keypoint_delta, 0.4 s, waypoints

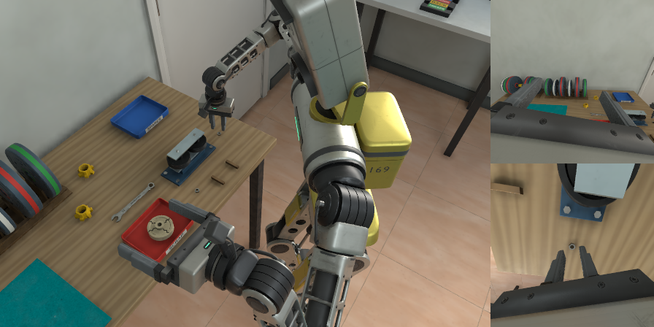R -98 1025 1007, 0 100 0, -97 0 23, 27. L -150 569 333, -87 7 50, 50 24 83, 110. Base. Camera 1069, 0 77 63, 100 0 0

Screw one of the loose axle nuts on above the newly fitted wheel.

R500531501500500499500500500 L500500500 B500500500
